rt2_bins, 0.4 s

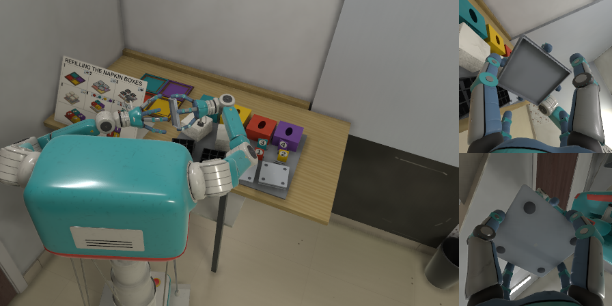R 494 -124 1055, -35 94 0, -69 -26 67, 119, tips 0 -67 124, 66 0 123, 0 66 123, -64 0 124. L 470 -68 1061, 33 -94 0, 39 14 91, 126, tips 0 73 123, 73 0 123, 0 -73 123, -73 0 123. Base. Camera -695 -247 2023, 71 -7 -70, 0 -100 9

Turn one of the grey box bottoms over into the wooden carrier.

0 128 128 128 128 128 128 45 128 128 128 128 129 128 128 128 128 128 128 128 129 124 127 128 128 128 0 128 128 128 128 128 128 128 128 128 128 128 128 128 128 128
